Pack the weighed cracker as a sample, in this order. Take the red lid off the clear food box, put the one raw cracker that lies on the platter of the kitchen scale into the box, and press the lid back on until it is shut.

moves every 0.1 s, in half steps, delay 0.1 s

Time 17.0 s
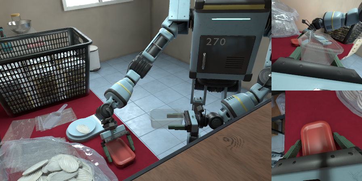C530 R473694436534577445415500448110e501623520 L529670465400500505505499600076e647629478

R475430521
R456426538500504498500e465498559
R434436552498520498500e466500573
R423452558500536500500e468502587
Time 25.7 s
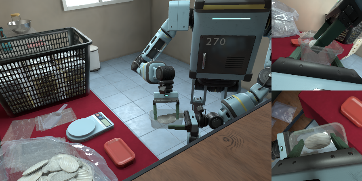C530 R527668463498589455400501505090e502638556 L529670465400500505505499600076e647629478

R500526500500500500505
hold
R500502500
hold
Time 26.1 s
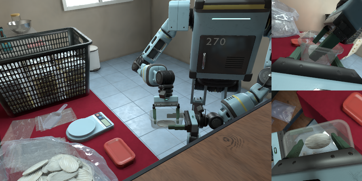C530 R527672463498589455400501505095e503639558 L529670465400500505505499600076e647629478

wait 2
R500478500
R500454500
R500434500
R498428500
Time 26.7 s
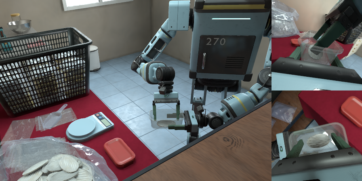C530 R527666463498589455400501505095e502638557 L529670465400500505505499600076e647629478

R485430493498494500500
R465444484496488499500
R439470474493482497500e470472503
R419490465491476497500e469470511
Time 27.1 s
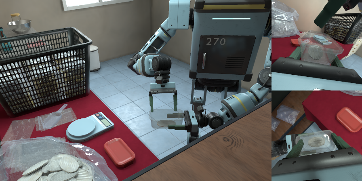C530 R524653461500588453400501501095e497633553 L529670465400500505505499600076e647629478

R408500461489472498500e469468511
R406498459489472498500e472468503
R410506461489472498500e481474493
R410512461489472498504e487480484
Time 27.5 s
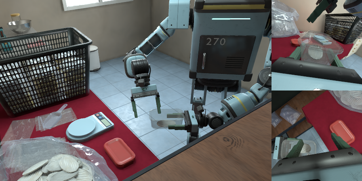C530 R503652452514585448402503479095e491627554 L529670465400500505505499600076e647629478

R414526462489474498500e496488474
R419540465490474500504e502496465
R430556469492476499500
R436570472492480499504
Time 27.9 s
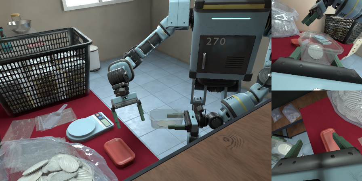C530 R487657445524581446407502462103e489624549 L529671466400500505505499600076e647629479

R447576477494482499500
R456578481496486501503
R469564485496490501500
R480546491498492500500
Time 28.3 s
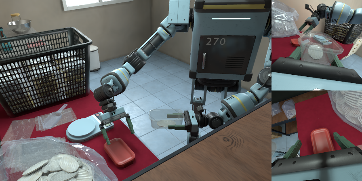C530 R474672440533577446413502450110e493624537 L529670465400500505505499600076e647629479

R491524497
hold
R500502500500500502500
R500500500
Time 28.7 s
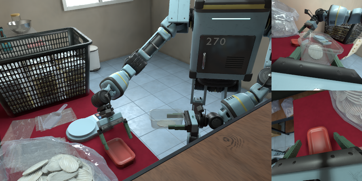C530 R471678438535577446415501447110e494623531 L529670465400500505505499600076e647629479

hold
hold
R504524497
R507548493
R510560490
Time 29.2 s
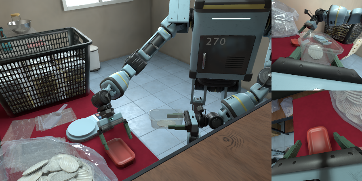C530 R471680438534577446415500447110e495623531 L529670465400500505505499600076e647629479

R507556491
R505550491
R505538493500498500500
R503522495
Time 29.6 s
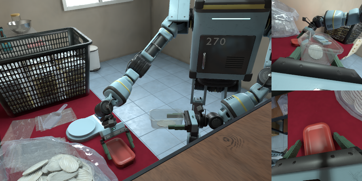C530 R473691436534577446415501447110e500623522 L529671465400500505505499600076e647629479

hold
hold
R498500502500500500460
R500500502500500500460
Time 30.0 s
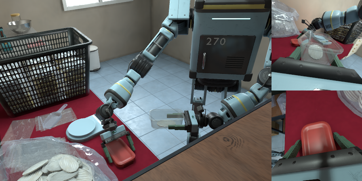C530 R473695436535577446415501447110e502621517 L529670465400500505505499600076e647629479

R500500500500500500460
R500500500500500500490
R500500498500500500490
R500500500500502500490
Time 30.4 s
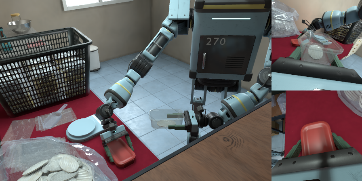C530 R473695436535577446415501447097e501621517 L529670465400500505505499600076e647629479

hold
hold
hold
hold
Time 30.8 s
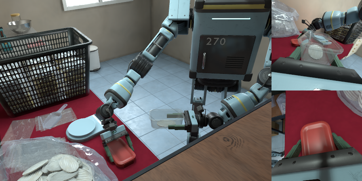C530 R473695436534577446415501447097e501621518 L529670465400500505505499600076e647629479

hold
R498474500
R500448500500498500500
R513428506500494500500
R526416512502488500500e475512557
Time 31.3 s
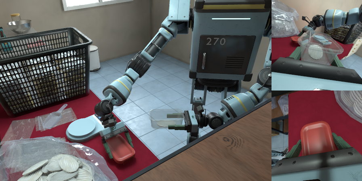C530 R473687436535577446416500446097e499623523 L529670465400500505505499600076e647629479

R544412521504480501500e476506551
R559414526504474501500e479498542
R568414529504470499500
R570416531504470499500
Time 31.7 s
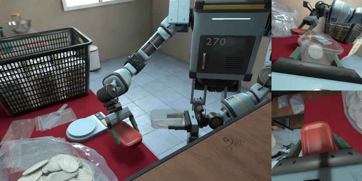C530 R484669441541579454425501434097e494624535 L529670465400500505505499600076e647629478

R576424531506466499500
R583430536506462501500
R592446539506460501500
R599460542506456501500
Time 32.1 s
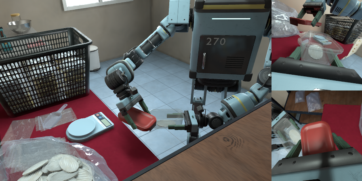C530 R501654448550581469444503418097e490621539 L529670466400500505505499600076e647629479

R603476545508454501500
R603488545508454501500e515512483
R603496545508454501500
R597500544506456501500
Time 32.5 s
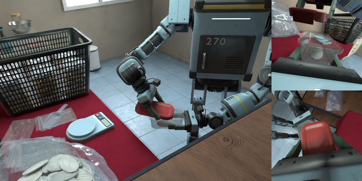C530 R523650458555583492473508404097e491622537 L529670465400500505505499600076e647629479

R569514533504468499500
R538528518504482499500
R515524506
R504510499500498500500
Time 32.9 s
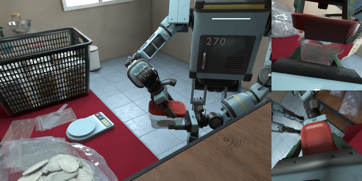C530 R536654464555583506493512401097e494625535 L529670466400500505505499600076e647629479

R500502500
hold
hold
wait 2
R500512500
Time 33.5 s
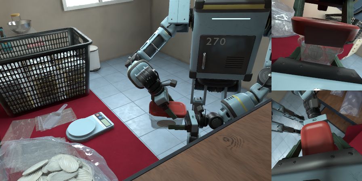C530 R536654464555583506494512401097e495625535 L529670465400500505505499600076e647629479

R498522500
R500524500
R498520502
R495512507
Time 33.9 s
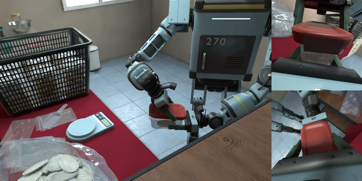C530 R536658464555583506494512401097e495626535 L529671465400500505505499600076e647629479

R490504512498500500500
R492506510487500498500
R493512505481498495500
R492512501487498494500
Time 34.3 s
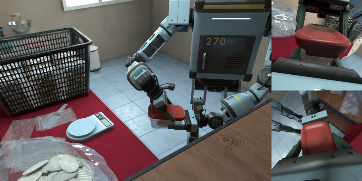C530 R535660466556583503494507400097e494627539 L529670466400500506506499600076e647629479

R493508497495500493500
R495508497498500490500
R496510499500500488500
R500510500
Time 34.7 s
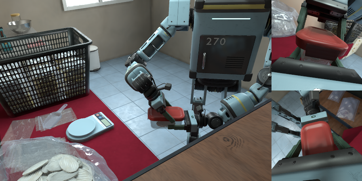C530 R534661465561579497495501400097e494628542 L529671466400501506506499600076e646628479

R504506499
R504502499
hold
hold
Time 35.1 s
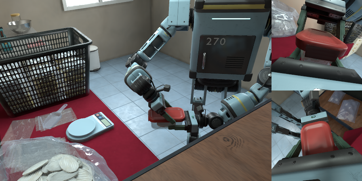C530 R535662465564576498495501400097e495629542 L529671465400501505505500600076e647629479

R500512502
R500518502
R500524502e511512504
R500528502
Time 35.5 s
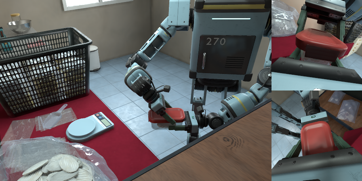C530 R535663465565576498495501400097e495629542 L529672465400502505505500600076e647629479

R500534502
R499536504
R499532504
hold
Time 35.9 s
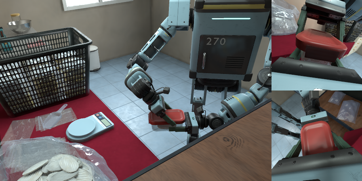C530 R535665465566575497495501400097e496630542 L530673465400503505505499600076e647629479

hold
R499516504
R499504504
R498496502
R500490502
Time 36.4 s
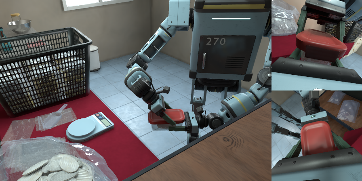C530 R535664465565576498495501400097e496630542 L529672465400502505505499600076e647629479

R502486502
R502484502
R502488500
hold
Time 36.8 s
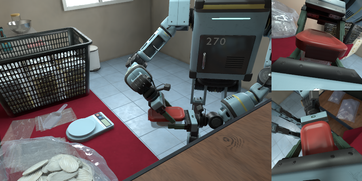C530 R534661465563577498495501400097e495629542 L529669466400500506506499600076e647628478

hold
R502494500
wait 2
R502502500
R502508500 L504512499500500498534
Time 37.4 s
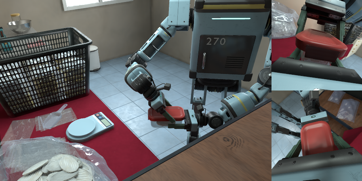C530 R534661465563577498495501400097e495629542 L529669466400499506506499600076e647628478

L502510500
hold
hold
hold
